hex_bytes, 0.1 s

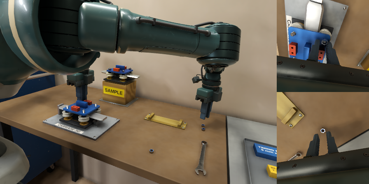R 295 313 673, 0 100 -1, 78 0 62, 19. L -221 283 705, -1 100 0, 41 0 91, 18. Base. Camera 365, 2 32 95, 100 -6 0

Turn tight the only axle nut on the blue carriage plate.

800800800800800800D3387F80D803800800800D60800800800
